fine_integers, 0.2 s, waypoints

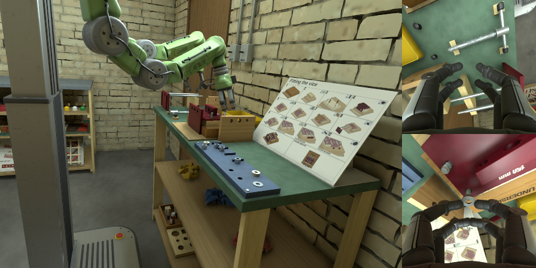R 578 -93 963, 28 -17 -94, 50 86 -1, 17, tips 19 -16 131, 18 16 131, -18 7 130, -18 -4 130. L 559 316 997, 0 0 -100, -94 34 0, 24, tips 18 20 147, 18 -20 147, -18 -20 147, -18 20 146. Base. Camera 92 -975 1153, 37 88 -29, 93 -36 8
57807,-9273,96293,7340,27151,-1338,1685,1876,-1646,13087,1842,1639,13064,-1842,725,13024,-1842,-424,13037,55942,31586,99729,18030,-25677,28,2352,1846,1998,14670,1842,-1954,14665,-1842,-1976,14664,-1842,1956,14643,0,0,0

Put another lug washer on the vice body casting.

57859,-9449,96333,7100,27176,-1274,205,1867,-1151,12829,1842,700,12608,-1842,0,12659,-1842,301,12632,55946,31591,99727,18031,-25678,19,2299,1846,1993,14673,1842,-1963,14675,-1842,-2025,14682,-1842,1964,14684,-42,-77,1
